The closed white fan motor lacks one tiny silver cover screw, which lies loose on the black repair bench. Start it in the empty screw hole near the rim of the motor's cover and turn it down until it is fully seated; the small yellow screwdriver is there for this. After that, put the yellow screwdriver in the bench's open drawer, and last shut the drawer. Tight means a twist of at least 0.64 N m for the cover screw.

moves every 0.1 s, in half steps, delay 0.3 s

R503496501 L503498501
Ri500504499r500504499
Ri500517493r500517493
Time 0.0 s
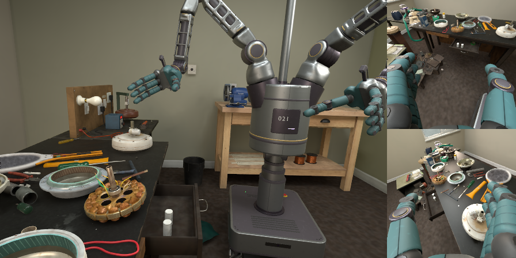C512 R452514528470538412409518538202t500381732i537616735m500616735r463616735e503372610 L634527458417543463461503592202t500620732i537383734m500383734r463383734e737384510

Ri500528487r500528487 L502496503
Ri500537478r500537478
hold
Ri500520485r500520485
Ri500511491r500511491
hold
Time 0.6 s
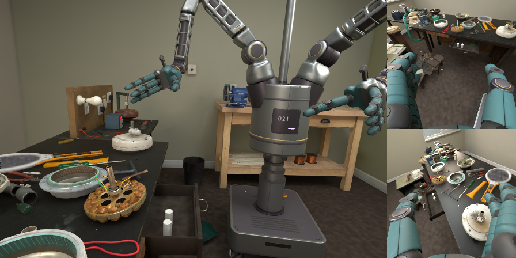C512 R452514528470538412409518538202t500381732i537653716m500616735r463653716e503372610 L634527458417543463461503592202t500620732i537383734m500383734r463383734e737384510

Rt500501500
R503498501504496507500t500506500m500494500
R502504496511488515500t500512500m500489500
R502508492519482524500t500511500m500489500
R504512486525478531500t500510500m500489500
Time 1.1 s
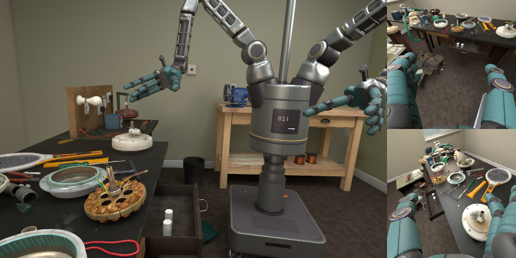C512 R452514528471538412409516538202t500382732i537664707m500615735r463664707e503372610 L634527458417543463461503592202t500620732i537383734m500383734r463383734e737384510

R504514486528474537500t500507500m500489500
R504514484529474538500t500506500m500489500
R503514485531474537500t500506499m500490499
R506516483530474536500t500507499m500489499
R504516484530474536500t500507500m500489500
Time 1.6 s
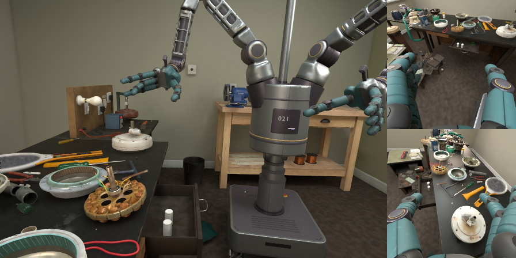C512 R453519524476550417404478514169t500398733i537664707m500595735r463664707e506369607 L634527458417543463461503592202t500620732i537383734m500383734r463383734e737384510

R504516484530472536500t500508500m500488500
R504514484530470536500t500509500m500487500
R505514485529470534500t500509500m500488500
R505514485528468532500t500509500m500488500
R504516484527464530500t500509500m500488500
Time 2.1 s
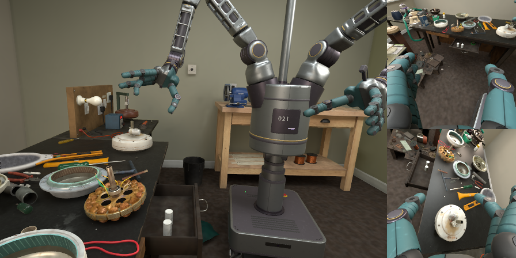C512 R453525520478562425415450483144t500407732i537664707m500579734r463664707e509366602 L634527458418543463461503592202t500620732i537383734m500383734r463383734e737384510

R502516483526462529500t500510500m500488500
R503516485526462529500t500510500m500488500
R503516485526462529500t500511500m500488500
R504516484528462528500t500510500m500488500
R503514482527462526500t500510500m500488494
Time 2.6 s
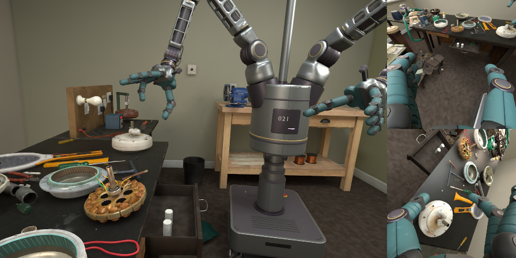C512 R454531515483575436448438441110t500421732i537664707m500559734r463664707e511365597 L634527458418543463461503592202t500620732i537383734m500383734r463383734e737384510

R505514481525462527500t500510500m500488487
R504516484524460525500t500511500m500488481
R504516484523458524500t500512500m500489482
R502514483522456522500t500512500m500490489
R503516482522456517500t500512498m500490495
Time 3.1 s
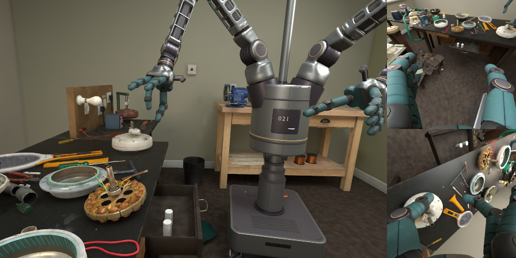C512 R455536511486584448486446417079t500434732i537664707m500541722r463664707e511366591 L634527458418543463461503592202t500620732i537383734m500383734r463383734e737384510

R503516482522454517500t500512491m500491499
R503516482523454515500t500512485m500489499
R504518484523454515500t500511481m500494499
R503516482523454515500t500511483m500495500
R504518484523454515500t500510489
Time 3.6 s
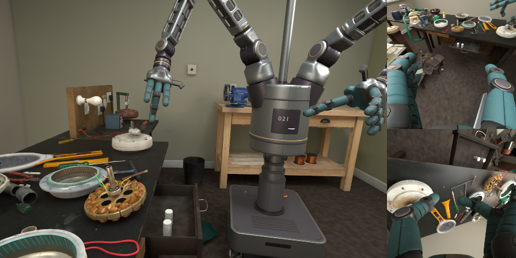C512 R455542506491591460532464412045t500453725i537664707m500526711r463664707e512368578 L634527458418543463461503592202t500620732i537383734m500383734r463383734e737384510

R503518482523452515500t500508495m500498500
R505520481521452513500t500506499
R505522481520452511500t500505501
R506524483518450508500t500504501
R503524482517450506500t500506501e506536439
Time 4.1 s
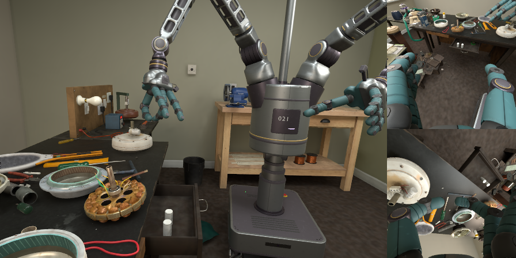C512 R456548502495597475571486431026t500467707i537664707m500521711r463664707e515373561 L634527458418543463461503592202t500620732i537383734m500383734r463383734e737384510

R502526483516450504500t500506500
R505526481517450502500t500505500
R503526482517452502500t500501499i500499501m500497499r500499501
R503524482515456503500t500502498i500492507m500493497r500492507
R504518486511464503500t500500499i500500501m500499499r500500501
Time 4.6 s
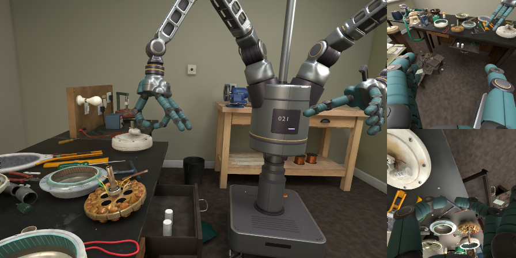C512 R456556497500599490596497471018t500474708i537664707m500521711r463664707e515382548 L634527458418543463461503592202t500620732i537383734m500383734r463383734e737384511

R504512491508474502500t500502501i500502498m500502501r500502498
R502506496505484501500t500501501
hold
hold
hold
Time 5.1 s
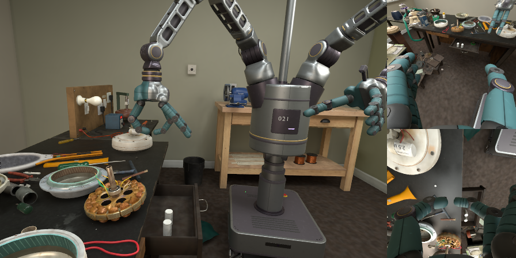C512 R457561494501600501600499502015t500476708i537664707m500520710r463664707e515389540 L634527458417543463461503592202t500620732i537383734m500383734r463383734e737384511

hold
hold
hold
R504492502
hold
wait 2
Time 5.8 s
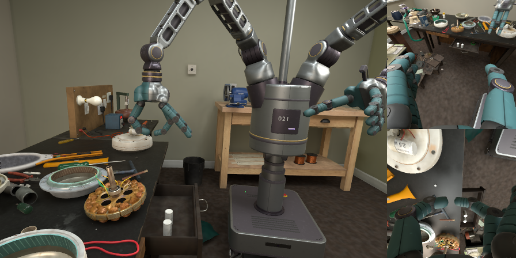C512 R457561494500600500600500501016t500476708i537664706m500520711r463664706e515389540 L634527458417543463461503592202t500620732i537383734m500383734r463383734e737384511

hold
R484512505
R464530510e479542484
R447548513e467560483
R441552509498502501500e459566489
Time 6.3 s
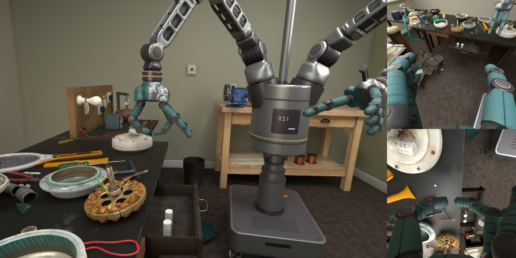C512 R456562494500600500600500501016t500476708i537664706m500520711r463664706e514390540 L634527458417543463461503592202t500620732i537383734m500383734r463383734e737384510

R443550510
R452542510
R474536506
R489530502
R498516501
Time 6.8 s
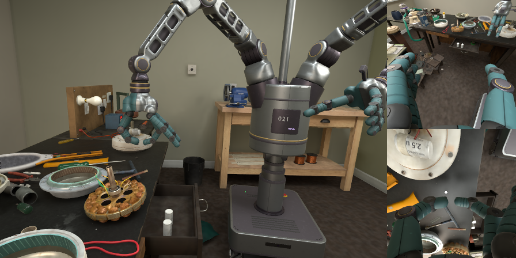C512 R441576497501600501600499500016t500476708i537664706m500520711r463664706e505405538 L634527458418543463461503592202t500620732i537383734m500383734r463383734e737384511

R502502499499500503500
hold
hold
R501506502
R500516500
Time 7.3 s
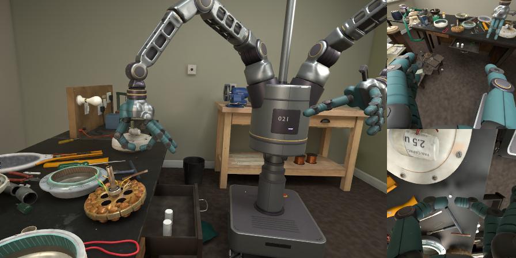C512 R440580497500600500600500500016t500476708i537664706m500520711r463664706e503409537 L634527458417543463461503592202t500620732i537383734m500383734r463383734e737384511

R500522500
R500520500
R501520502
R500520500
R499518498
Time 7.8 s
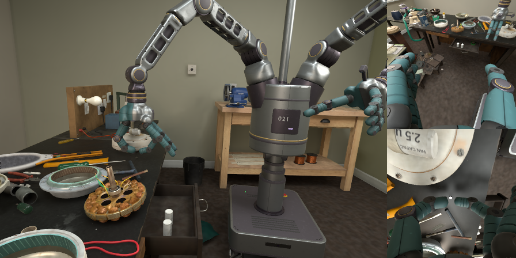C512 R440585496500600500600500500016t500476708i537664706m500520711r463664706e502413536 L634527458417543463461503592202t500620732i537383734m500383734r463383734e737384511

R499518498
R501510502
hold
hold
hold
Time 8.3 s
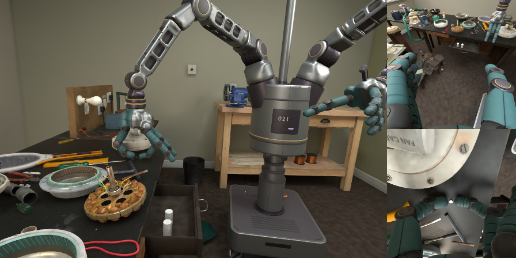C512 R439590496500600500600500500016t500476708i537664706m500520710r463664706e500417535 L634527458417543463461503592202t500620732i537383734m500383734r463383734e737384511

R501500502
R501504502
R501504502
hold
R503504501
hold
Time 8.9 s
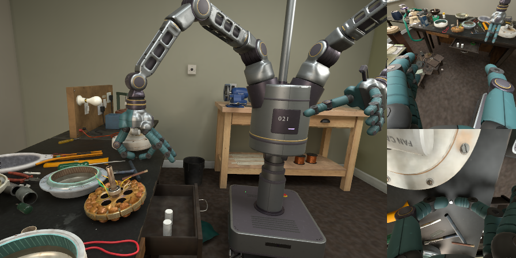C512 R439591496500600500600500500016t500477707i537664706m500521710r463664706e500418535 L634527458417543463461503592202t500620732i537383734m500383734r463383734e737384511

R503502501t500500501
R503492501m500501501
R502484499
R502482499
hold
Rm500499500
hold
Rt500503500m500497500
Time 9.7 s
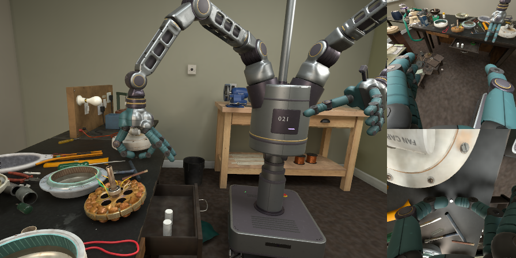C512 R439589496500600500600500500016t500476708i537664706m500521711r463664706e501416536 L634527458417543463461503592202t500620732i537383734m500383734r463383734e737384511

Rt500505500m500495500
Rm500495500
Rt500505500m500495500
Rt500504500m500495500
Rt500504500m500495500
Rt500504500m500495500
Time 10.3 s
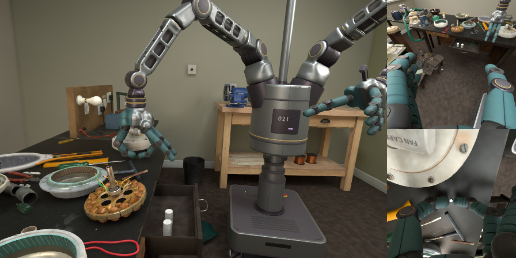C512 R439589496500600500600500500007t500481708i537664706m500516711r463664706e501416536 L634527458417543463461503592202t500620732i537383734m500383734r463383734e737384511

Rt500505499m500496500
Rt500501499i500499501m500498499r500499501
Rt500502497i500494506m500495496r500494506
Ri500490508r500490508
Rt500504497i500490508m500493496r500490508
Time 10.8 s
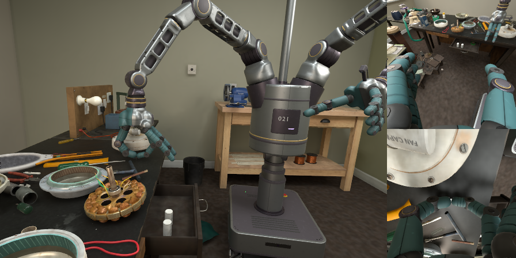C512 R439589496500600500600500500000t500484709i537664706m500512712r463664706e501416536 L634527458417543463461503592202t500620732i537383734m500383734r463383734e737384511

Ri500487510r500487510
Rt500505498i500493505r500493505
Ri500497502r500497502
Ri500499500r500499500
R502488503
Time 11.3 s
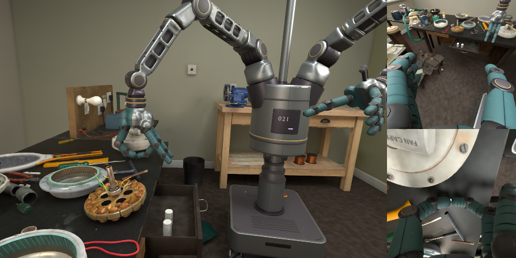C512 R439589496500600500600500500000t500484708i537645722m500512710r463645722e501416536 L634527458417543463461503592202t500620732i537383734m500383734r463383734e737384511

R502480503
R501474502e509490495
R501472502
R501464506
R503456512
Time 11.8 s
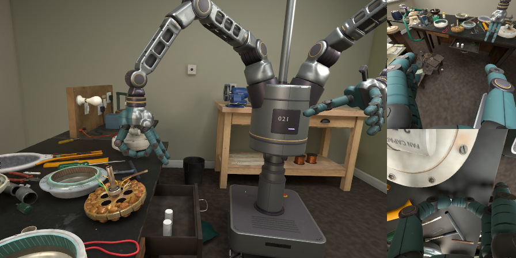C512 R439587496500600500600500500000t500484709i537635729m500512711r463635729e501414536 L634527458417543463461503592202t500620732i537383734m500383734r463383734e737384511

R504440519
R510428524
R527428535502498499500 L503496501
R549438543502496499500
R562456554e528438523
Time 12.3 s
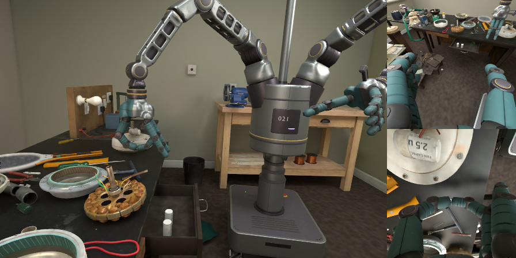C512 R440574499499600500600501500000t500484709i537634729m500512711r463634729e504403540 L634527458417543463461503592202t500620732i537383734m500383734r463383734e737384510

R559470565501496497500e522448526
R536484576
R506492585502496496500
R480498596e467496554
R465502602502498496500e457502565
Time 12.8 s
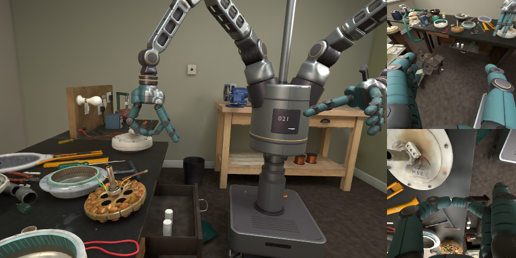C512 R452564514498600499600502504000t500484709i537634729m500512711r463634729e510386549 L634527458417543463461503592202t500620732i537383734m500383734r463383734e737384510

R456502603501498497500e457506565
R458502599
R461502595500500500500e464508561
R463506591499500498500e458514571
R469504569e464514565 L499496503
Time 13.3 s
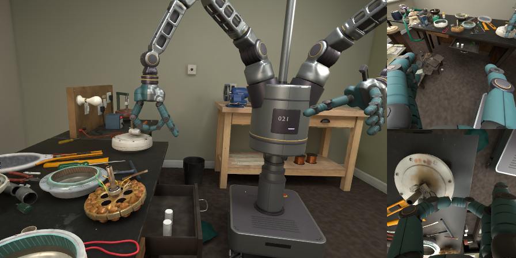C512 R444564537499600500600501507000t500485709i537634729m500512711r463634729e502384564 L634526458417543463461503592202t500620732i537383734m500383734r463383734e737384511

R480500549e476510549
R492496526e486506524
Re494504506
L503498501
hold
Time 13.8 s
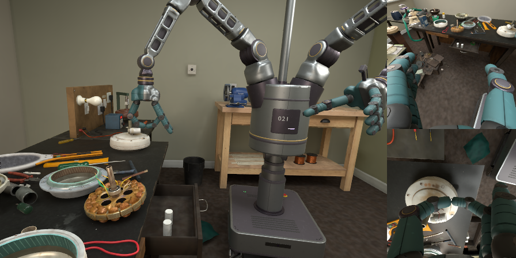C512 R437566554500600500600500508000t500485709i537634729m500512711r463634729e495386579 L634526458417543463461503592202t500620732i537383734m500383734r463383734e737384510

R499498503
R488504512e488516507
R476512519e477526520
R472518523e471530529
R474518522e472530528
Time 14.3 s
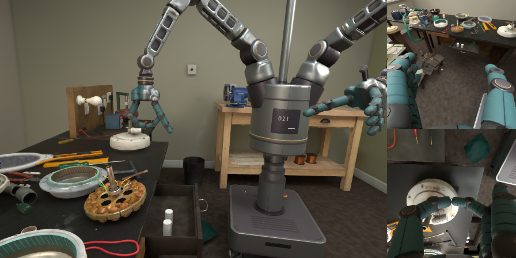C512 R437566554500600500600500507000t500485709i537634729m500512711r463634729e495386580 L634527458417543463461503592202t500620732i537383734m500383734r463383734e737384510

R483516515e480524517
R494514506
hold
R503500501 L504498502
hold
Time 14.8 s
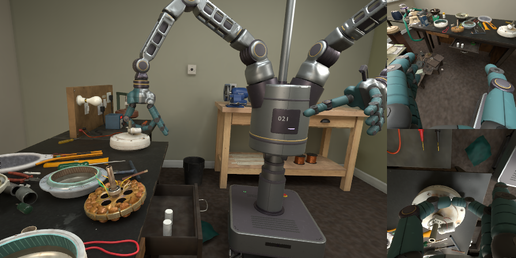C512 R430572558500600500600500507000t500485709i537634729m500512711r463634729e489393585 L634526458417543463461503592202t500620732i537383734m500383734r463383734e737384510

R503496501500500500500
hold
hold
R501498502
hold
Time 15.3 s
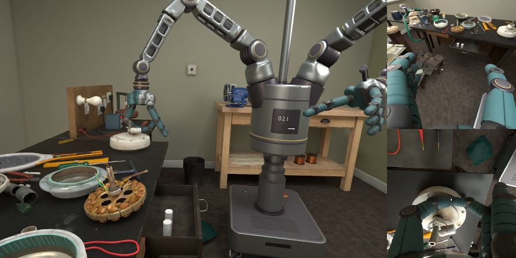C512 R430572558500600500600500507000t500485709i537634729m500512711r463634729e489393585 L634527458417543463461503592202t500620732i537383734m500383734r463383734e737384510

R503502501
R503504501500502500500
R503502501500514500500
R503502501500526500500
R503500501500532500500
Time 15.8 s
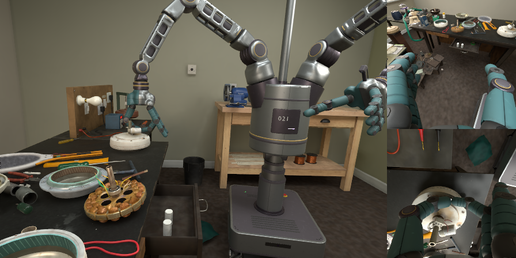C512 R430573558500600500600500507000t500484709i537634729m500512711r463634729e489393585 L634527458417543463461503592202t500620732i537383734m500383734r463383734e737384510

R503500501500534500500
R501500502500534500500
R501500502501534502500
R501500502501532502500
R501500502500532500500
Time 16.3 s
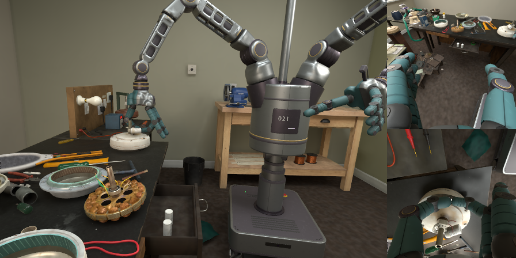C512 R430573558500600500598500482000t500484708i537634729m500512711r463634729e489393582 L634527458417543463461503592202t500620732i537383734m500383734r463383734e737384510

R501500502500534500500
R499500503500532500500
R499500503500520500500
hold
hold
